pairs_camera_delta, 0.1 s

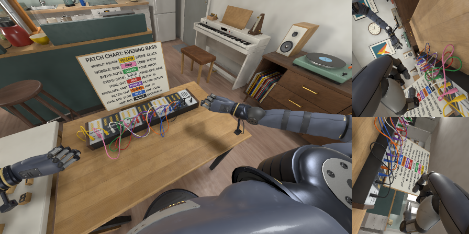R 172 -86 618, -23 -50 83, -97 3 -25, 27, tips 16 18 107, 16 76 108, 6 43 75, -10 40 66, -22 39 59. L -395 121 450, 11 -48 87, -99 -9 8, 10, tips 18 -29 107, 17 -65 108, 7 -43 74, -10 -40 66, -21 -39 59. Base. Camera 605, 0 -63 -78

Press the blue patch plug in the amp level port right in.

R: position x=-21 y=-7 z=+4 rotation rx=-2.3 ry=-1.9 rz=+8.3 grip=+1 thumb thumb_x=+0 thumb_y=+0 thumb_z=+0 index index_x=+0 index_y=+0 index_z=+0 middle middle_x=+0 middle_y=+0 middle_z=-1 ring ring_x=+0 ring_y=+0 ring_z=+0 little little_x=+1 little_y=+0 little_z=+0 | L: position x=+0 y=+0 z=+0 grip=-1 thumb thumb_x=+0 thumb_y=+0 thumb_z=+0 index index_x=+0 index_y=+0 index_z=+0 middle middle_x=+0 middle_y=+0 middle_z=+0 ring ring_x=+0 ring_y=+0 ring_z=+0 little little_x=+1 little_y=+0 little_z=+0 | base forward=+0 left=+0 turn_left=+0.0
